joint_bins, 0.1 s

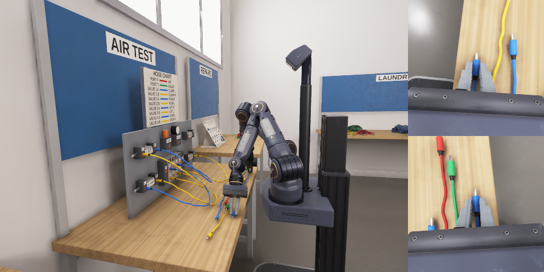R joints -38 56 -74 136 15 2 61, 290 -415 17, -1 -57 -82, -100 1 0, 12. L joints -65 63 -63 138 -1 20 106, 287 274 18, -2 58 -82, 100 3 0, 12. Torso joints 468. Base. Camera 98 1299 511, 30 -95 -14, -96 -29 -3

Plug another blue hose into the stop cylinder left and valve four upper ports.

115 124 114 128 124 139 124 0 118 120 118 127 125 140 125 0 128 128 128 128
